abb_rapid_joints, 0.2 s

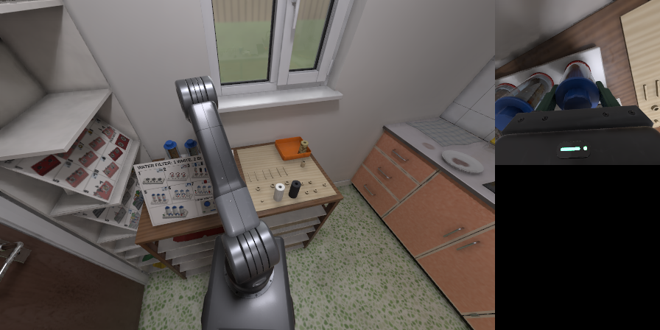R joints -26 62 55 0 64 32, 679 230 134, 0 1 -100, -10 -99 -1, 70. Torso joints 535. Base. Camera -87 3 777, 69 2 -72, 2 -100 0
MoveAbsJ [-25.9,61.7,54.6,0.4,63.7,31.6], vmax, fine, tool0;
g_MoveTo 70.2;
Set_torso [534.7];
Set_base [0.0,0.0,0.0];

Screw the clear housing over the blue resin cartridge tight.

MoveAbsJ [-26.0,61.8,54.3,0.1,63.9,44.7], vmax, fine, tool0;
g_MoveTo 60.2;
Set_base [0.0,0.2,0.0];
